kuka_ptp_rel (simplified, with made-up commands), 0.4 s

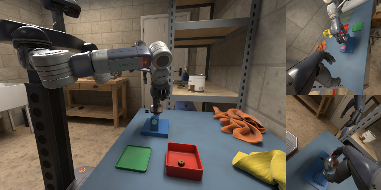R joints 30 83 -76 52 111 -85 -72, 584 -144 105, 0 0 -100, -4 100 0, 62, tips 15 8 124, 24 85 125, 6 85 125, -10 40 66, -21 39 59. L joints -47 77 61 95 -38 -110 -69, 521 79 182, 0 1 -100, -71 70 0, 55, tips 15 -12 124, 24 -82 125, 6 -82 126, -10 -40 66, -21 -39 59. Torso joints 548. Base. Camera 637 -707 279, -19 96 -21, 98 19 -1

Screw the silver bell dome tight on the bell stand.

R: PTP_REL {A1 -10.84, A2 2.29, A3 0.97, A4 -17.86, A5 -0.19, A6 -15.26, A7 -24.60}
R: GRIP(37.3)
R: SET_thumb({thumb_x 1.1, thumb_y 22.3, thumb_z -1.9})
R: SET_index({index_x -0.9, index_y -11.2, index_z -0.9})
R: SET_middle({middle_x -0.1, middle_y -11.0, middle_z -1.8})
R: SET_ring({ring_x 0.0, ring_y 0.0, ring_z -3.1})
R: SET_little({little_x -0.2, little_y 0.5, little_z -1.4})
L: PTP_REL {A1 -0.21, A2 -0.01, A3 -0.11, A4 0.19, A5 -0.08, A6 -0.04, A7 0.07}
